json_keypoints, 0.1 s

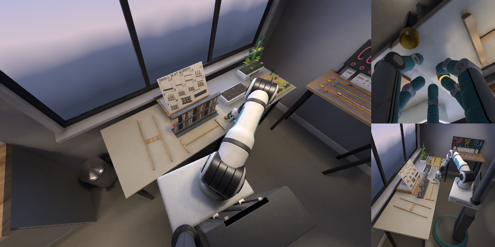R 471 -480 58, 27 5 -96, 95 17 27, 38, tips 0 -39 150, 20 -7 146, 13 17 146, -13 17 146, -20 -7 146. Base. Camera 7 155 1015, 50 -22 -83, -41 -91 0
{"arm": {"points": [438.1, -486.1, 173.4, 443.1, -485.4, 50.0, 498.1, -475.4, 66.0], "thumb": [0.0, -38.5, 150.3], "index": [20.3, -6.8, 146.2], "middle": [12.6, 17.2, 146.2], "ring": [-12.6, 17.1, 146.2], "little": [-20.5, -6.9, 146.4]}, "base": [0.0, 0.0, 0.000]}

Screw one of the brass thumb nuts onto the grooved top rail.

{"arm": {"points": [435.8, -486.8, 185.1, 439.5, -486.1, 61.4, 497.1, -475.7, 78.1], "thumb": [0.0, -28.5, 146.3], "index": [27.1, -8.9, 146.4], "middle": [16.6, 22.6, 146.3], "ring": [-16.6, 22.5, 146.4], "little": [-26.3, -8.9, 146.5]}, "base": [0.2, 0.1, 0.000]}
